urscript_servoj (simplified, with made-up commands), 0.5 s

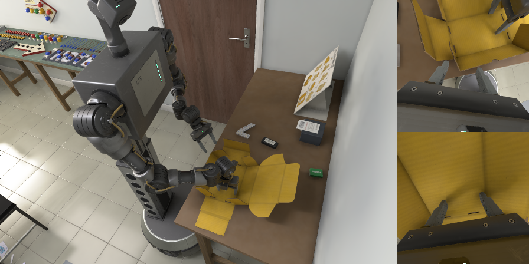R joints 11 -3 -26 75 -25 -86 -36, 425 -66 803, 0 0 -100, 100 -6 0, 76. L joints -10 27 -62 123 42 -66 -10, 291 121 900, 46 -21 -86, -52 -85 -7, 64. Torso joints 943. Base. Camera 618 -680 1944, -29 62 -73, 95 30 -13
right: servoj([0.1904, -0.0587, -0.4477, 1.3080, -0.4330, -1.4992, -0.6288])
right: rq_move(79)
left: servoj([-0.1731, 0.4677, -1.0761, 2.1546, 0.7324, -1.1439, -0.1670])
left: rq_move(106)
set_torso([0.943])
set_base([0.000, 0.000, 0.0000])

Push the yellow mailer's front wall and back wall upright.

right: servoj([0.1914, -0.0359, -0.4375, 1.2738, -0.4276, -1.4542, -0.6295])
left: servoj([-0.1240, 0.4621, -0.9756, 2.0796, 0.0766, -1.2193, 0.0389])
set_base([0.000, 0.000, 0.0004])
